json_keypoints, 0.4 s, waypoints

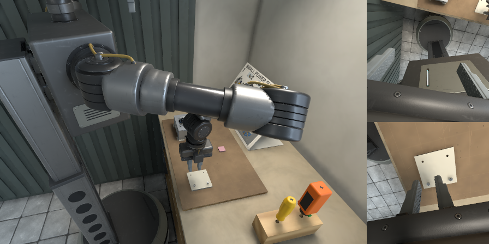R 303 -306 93, 0 0 -100, 94 -34 0, 25. L 270 59 593, 0 0 -100, -35 -94 0, 110. Base. Camera 1 -700 703, 42 66 -62, 85 -53 1
{"right": {"points": [303.0, -306.5, 213.1, 282.3, -298.3, 93.1, 324.6, -313.5, 93.2]}, "left": {"points": [270.0, 58.5, 712.9, 246.7, -2.0, 592.9, 292.5, 119.6, 593.0]}, "base": [0.0, 0.0, 0.000]}

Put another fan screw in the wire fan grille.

{"right": {"points": [286.0, -335.0, 170.7, 264.9, -327.2, 50.7, 307.2, -342.3, 50.7]}, "left": {"points": [270.1, 58.5, 713.0, 246.8, -1.9, 592.9, 292.6, 119.7, 593.1]}}
